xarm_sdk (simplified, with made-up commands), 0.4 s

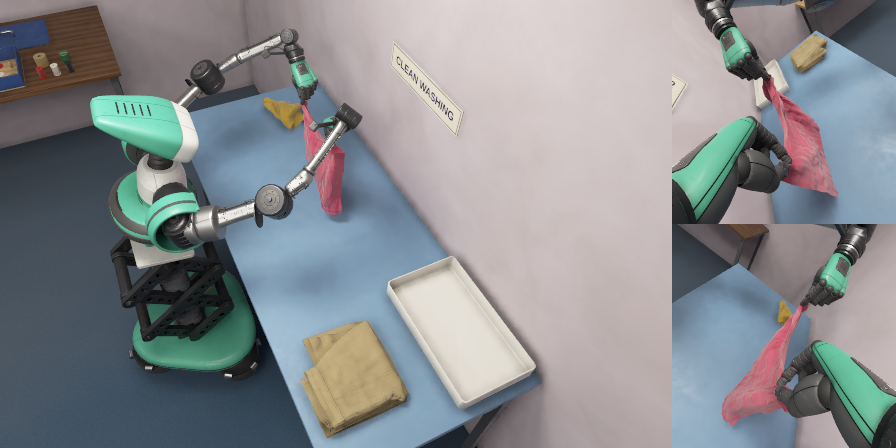R 590 -124 1180, 0 0 -100, 8 100 0, 0, tips 14 43 122, 17 55 124, 6 45 62, -10 43 56, -22 42 51. L 592 129 1180, 0 0 -100, -10 99 0, 0, tips 10 -45 121, 17 -52 124, 6 -45 63, -10 -43 56, -22 -41 51. Base. Camera 50 -1274 2320, 28 57 -77, 91 -42 2
right.set_servo_cartesian([589.8, -124.4, 1180.3, -179.8, -0.1, 175.3])
right.set_gripper_position(0)
right.move_thumb(14.4, 43.4, 122.0)
right.move_index(16.5, 54.8, 124.2)
right.move_middle(6.3, 45.2, 62.3)
right.move_ring(-10.1, 43.4, 55.7)
right.move_little(-22.3, 41.6, 50.6)
left.set_servo_cartesian([591.9, 128.9, 1180.3, -179.9, 0.0, -174.2])
left.set_gripper_position(0)
left.move_thumb(9.9, -45.3, 121.2)
left.move_index(17.0, -52.0, 123.8)
left.move_middle(6.1, -44.5, 62.9)
left.move_ring(-9.8, -42.5, 56.0)
left.move_little(-21.6, -41.4, 51.1)
base.move(0.0, 0.0, 0.0)

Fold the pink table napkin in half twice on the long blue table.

right.set_servo_cartesian([590.4, -124.8, 1184.1, -179.8, -0.1, 175.3])
right.move_thumb(19.8, 70.2, 107.4)
right.move_index(22.3, 26.2, 108.1)
right.move_middle(6.2, 45.3, 62.2)
right.move_ring(-10.1, 43.5, 55.5)
right.move_little(-22.0, 41.6, 50.5)
left.set_servo_cartesian([591.4, 129.1, 1183.2, -179.9, 0.0, -174.2])
left.move_thumb(19.0, -71.1, 107.7)
left.move_index(22.7, -24.7, 107.9)
left.move_middle(6.1, -44.6, 63.0)
left.move_ring(-10.0, -42.2, 56.1)
left.move_little(-21.3, -41.4, 51.2)
base.move(0.1, 0.0, 0.0)
